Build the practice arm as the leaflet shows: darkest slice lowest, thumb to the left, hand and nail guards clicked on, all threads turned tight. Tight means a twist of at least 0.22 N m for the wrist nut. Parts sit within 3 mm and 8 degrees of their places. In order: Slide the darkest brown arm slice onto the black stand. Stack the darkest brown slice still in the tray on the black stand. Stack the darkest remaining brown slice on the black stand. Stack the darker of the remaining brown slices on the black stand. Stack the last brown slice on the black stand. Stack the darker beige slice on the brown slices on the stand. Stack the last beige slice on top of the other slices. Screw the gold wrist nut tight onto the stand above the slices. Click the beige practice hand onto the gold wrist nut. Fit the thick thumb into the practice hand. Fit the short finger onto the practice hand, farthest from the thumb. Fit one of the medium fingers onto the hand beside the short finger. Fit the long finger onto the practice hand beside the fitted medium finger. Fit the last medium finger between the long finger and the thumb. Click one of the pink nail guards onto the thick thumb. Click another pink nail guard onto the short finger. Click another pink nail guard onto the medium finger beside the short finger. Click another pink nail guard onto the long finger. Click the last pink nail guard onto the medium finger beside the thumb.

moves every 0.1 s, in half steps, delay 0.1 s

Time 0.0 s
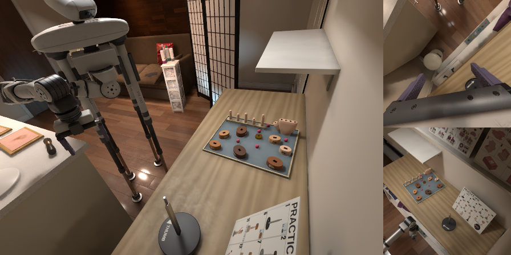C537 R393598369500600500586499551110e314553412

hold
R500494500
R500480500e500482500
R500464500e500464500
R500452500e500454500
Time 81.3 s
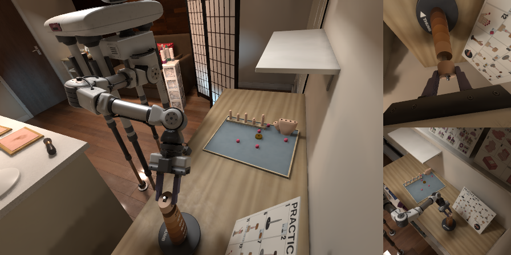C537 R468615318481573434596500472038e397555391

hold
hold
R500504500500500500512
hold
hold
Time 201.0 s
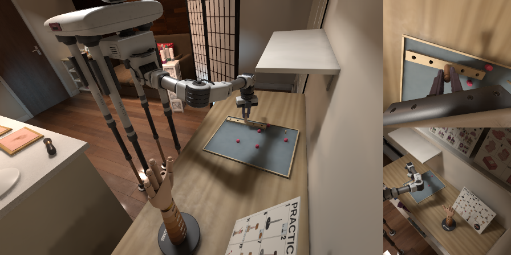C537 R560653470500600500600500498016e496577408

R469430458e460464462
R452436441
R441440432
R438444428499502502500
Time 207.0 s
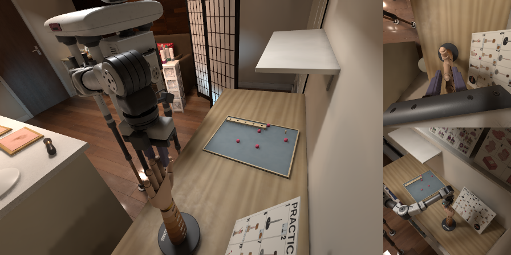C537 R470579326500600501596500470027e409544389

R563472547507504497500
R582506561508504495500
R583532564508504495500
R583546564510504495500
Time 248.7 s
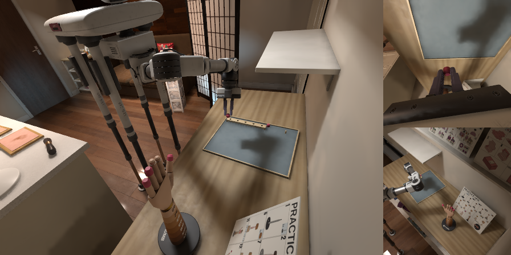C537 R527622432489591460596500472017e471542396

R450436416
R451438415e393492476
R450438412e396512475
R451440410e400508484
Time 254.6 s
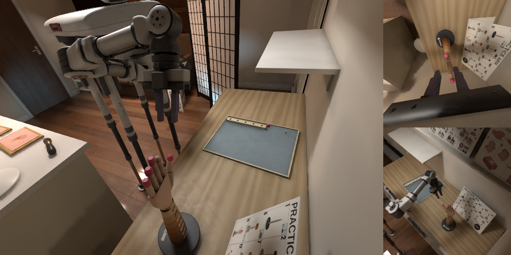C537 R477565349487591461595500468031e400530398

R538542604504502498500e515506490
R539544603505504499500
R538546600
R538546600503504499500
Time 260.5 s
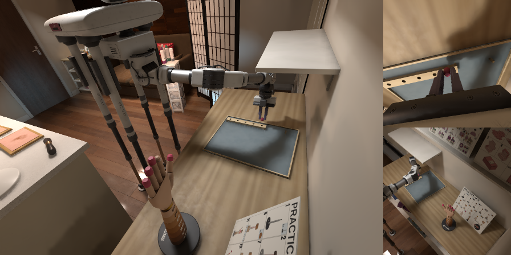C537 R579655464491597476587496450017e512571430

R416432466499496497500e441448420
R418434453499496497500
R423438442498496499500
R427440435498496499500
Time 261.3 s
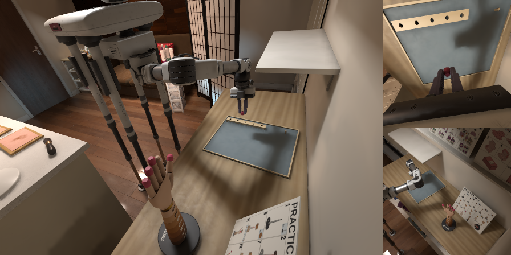C537 R547629444498596474590490457017e483549400

R441450416498496499500
R441450416e398474464
R442452414499496502500e398508460
R445452413499496502500e399514465
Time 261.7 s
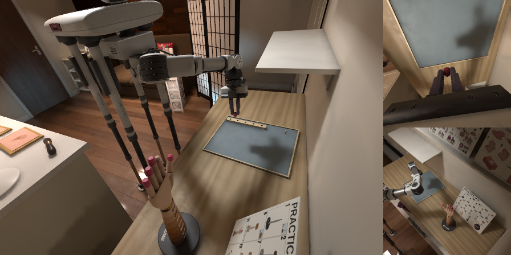C537 R535618426500596473591488460017e462542392

R447456410499496502500
R447456410499496502500
R447454410499496502500
R447456410501496503500
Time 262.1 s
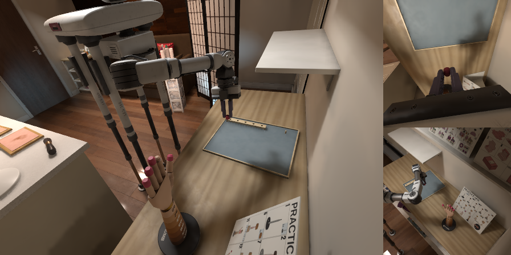C537 R523608408501596473592489463017e441542387

R447458410501496503500
R448458408501496503500
R448458408500496504500
R448458408
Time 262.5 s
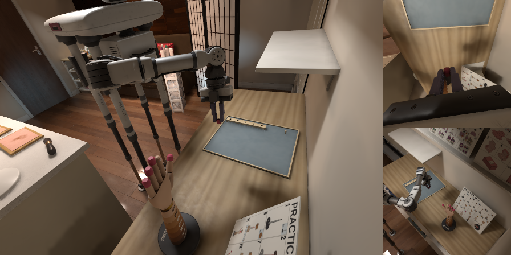C537 R512599389500596474593490465017e423540387

R448458408500498504500
R448458408500496504500
R448460408501496505500
R446460407501496505500
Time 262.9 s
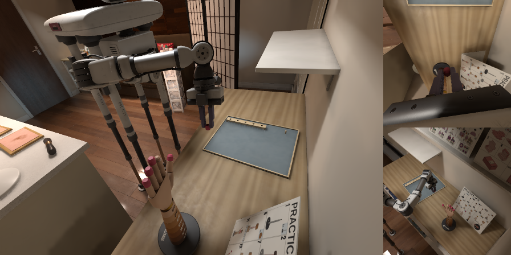C537 R501590369498597474594493468017e412539390

R445460409501496505500
R444460411499498506500
R441460411500498504500
R441460411
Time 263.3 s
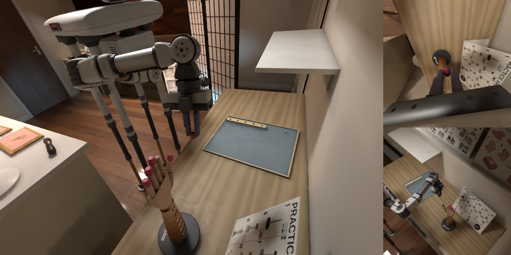C537 R489582350495597475595497470017e407538392

R438460414499500502500
R433460420
R438466437
R445474455
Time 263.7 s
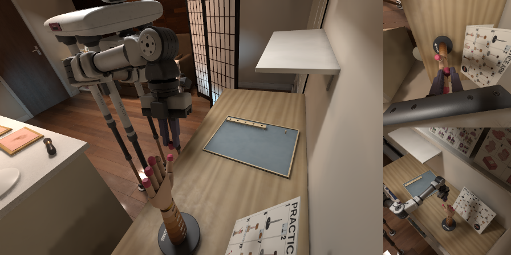C537 R476574332494597476596499471017e405536393

R467486478
R488494493
hold
hold
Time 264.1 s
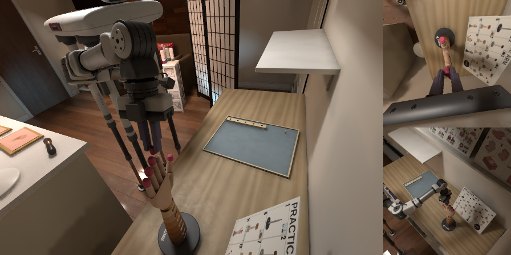C537 R469570326494597475596499471017e403536394

hold
hold
R504508498502500501500
R507516497
R505520496
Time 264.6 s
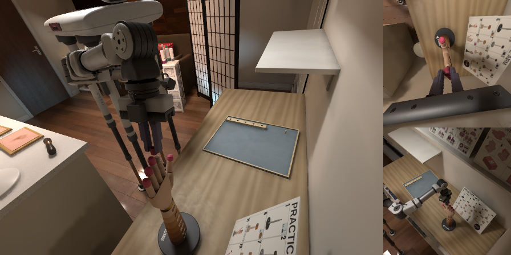C537 R469571326493597476596499471017e403536394

R503518499
R500520500
R500520500
R500514500
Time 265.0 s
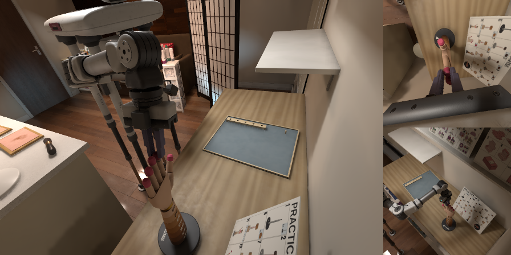C537 R470575326493597476596499471017e403538393

hold
hold
R500508500
R500512500
R499518497
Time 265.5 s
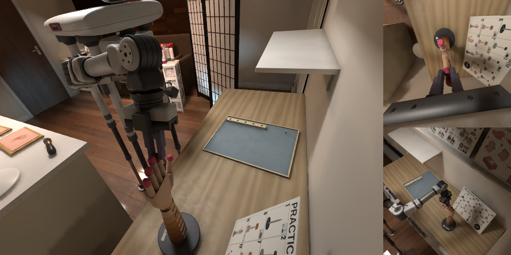C537 R470576326493597475596499471017e403538393

R499522497
hold
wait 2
R501512498
R500504500503500502510
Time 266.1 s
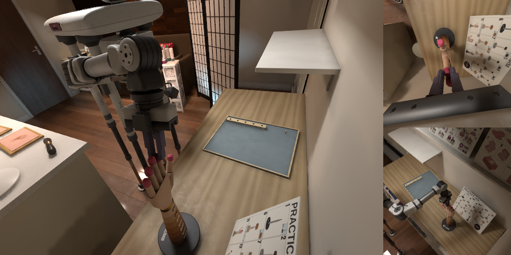C537 R470576326493596475596499471017e402539393

hold
hold
hold
R500500500
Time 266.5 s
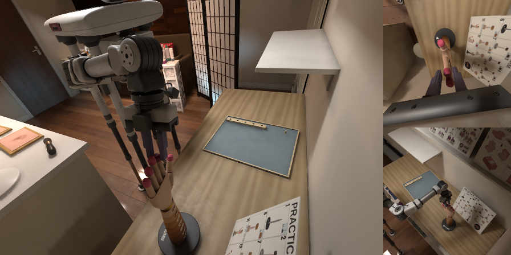C537 R470576326492597476596500471027e403538393

hold
hold
hold
R503474507
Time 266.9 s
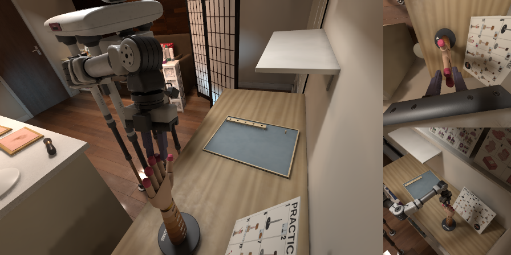C537 R470576326492597476596500471027e403538393

R509448517500500500540
R529438534500500500540
R550448549500500500540
R567462556500500500540
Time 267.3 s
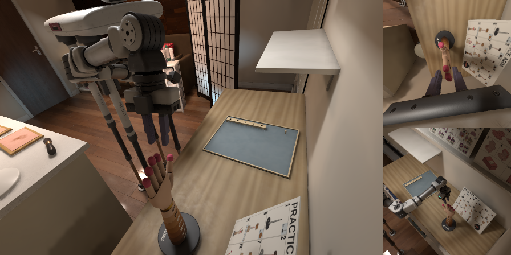C537 R473566331492597476596500471027e405534394

R575474561500500500540
R577484562500500500528
R575490561
R564496552
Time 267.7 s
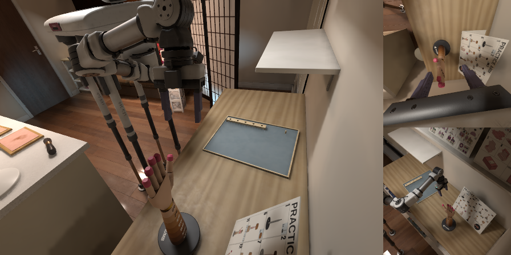C537 R489561344492597476596500471071e413529394

R550500541
R528504524
R509502508
hold
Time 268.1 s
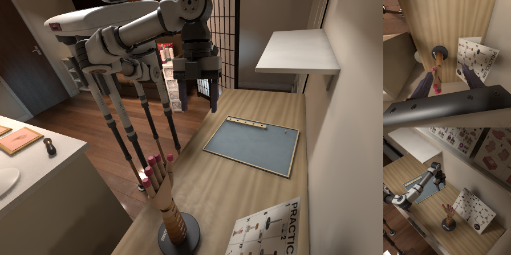C537 R498561351492597476596500470071e419527394

hold
R500500500
hold
hold
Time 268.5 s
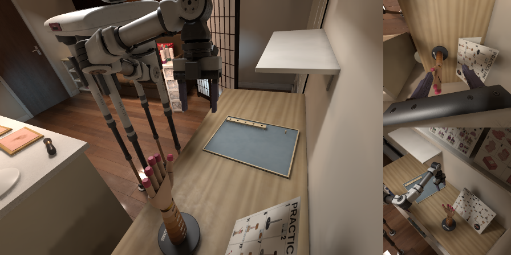C537 R498561351492597476596500470071e419527394

hold
hold
hold
hold
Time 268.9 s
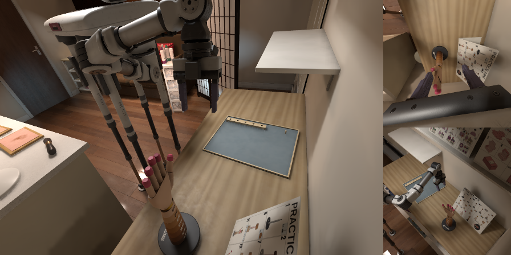C537 R498561351492597476596500471071e419527394

done
